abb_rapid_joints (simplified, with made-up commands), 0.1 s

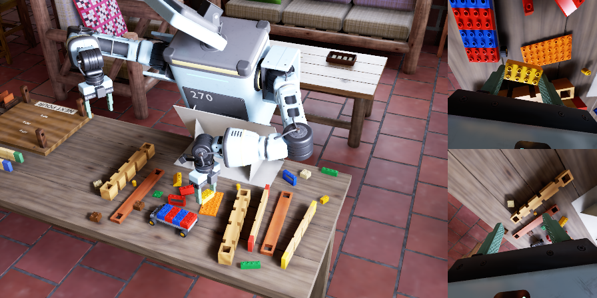R joints 148 69 -108 123 107 -98 -10, 385 -335 311, 1 -3 -100, -88 47 -2, 75. L joints 102 34 -92 109 79 -85 -31, 446 121 101, 0 -1 -100, -96 28 0, 63. Torso joints 442. Base. Camera 1609 740 1244, -74 -34 -58, -41 91 -2
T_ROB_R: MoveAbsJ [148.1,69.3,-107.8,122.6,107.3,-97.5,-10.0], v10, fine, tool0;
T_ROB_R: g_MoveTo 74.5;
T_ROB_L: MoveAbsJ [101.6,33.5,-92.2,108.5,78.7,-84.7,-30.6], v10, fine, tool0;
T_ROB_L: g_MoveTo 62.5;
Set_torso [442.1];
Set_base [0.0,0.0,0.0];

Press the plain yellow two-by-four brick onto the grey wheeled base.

T_ROB_R: MoveAbsJ [148.1,69.4,-107.9,122.6,107.3,-97.5,-10.0], v10, fine, tool0;
T_ROB_L: MoveAbsJ [101.2,23.9,-91.0,99.3,78.8,-85.8,-26.8], v400, fine, tool0;
T_ROB_L: g_MoveTo 52.9;
